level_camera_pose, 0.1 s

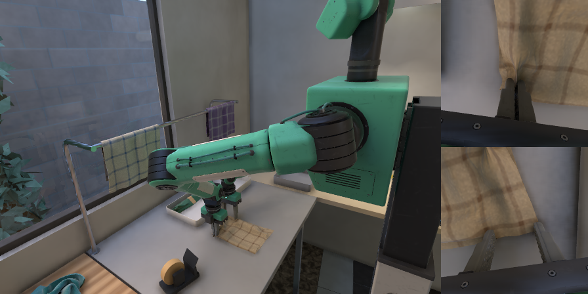R 10 710 998, 3 100 -4, -81 5 58, 52. L -58 715 884, 2 100 3, 81 0 -58, 2. Base. Camera 730, -2 34 94, 100 5 0
R502677499503600496419505558052 L486679471502600503581500442002 B500500500

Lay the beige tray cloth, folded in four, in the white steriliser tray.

R500678501503600496419505558052 L486680471502600503581500442001
